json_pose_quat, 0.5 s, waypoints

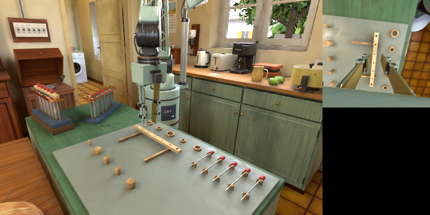R 609 -348 96, -2 0 -100, -23 97 0, 40. Base. Camera 1318 -637 426, -85 41 -34, 44 90 0
{"arm": {"position": [0.609, -0.348, 0.096], "rotation": [0.010, 0.116, -0.993, -0.001], "gripper": 0.040}, "base": [0.000, 0.000, 0.000]}

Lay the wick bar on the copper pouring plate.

{"arm": {"position": [0.655, -0.343, 0.074], "rotation": [0.002, 0.134, -0.991, 0.000]}}
